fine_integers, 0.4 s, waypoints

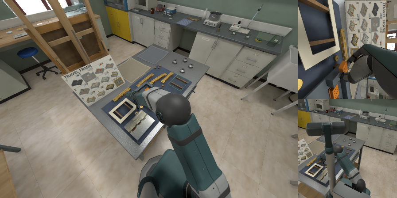R 295 647 92, 55 20 -81, -32 95 1, 14, tips 15 28 124, 15 68 125, 6 45 63. Base. Head 41 55. Camera -6 221 771, 43 38 -82, 66 -76 0
29506,64729,9162,-4054,24915,1489,1378,1539,2779,12434,1531,6847,12518,646,4468,6317,0,0,0,7146,9582

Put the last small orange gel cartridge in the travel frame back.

41587,56359,8836,-680,25943,293,0,1607,3473,12295,1600,6238,12339,649,4474,6313,-22,0,0,7131,9581
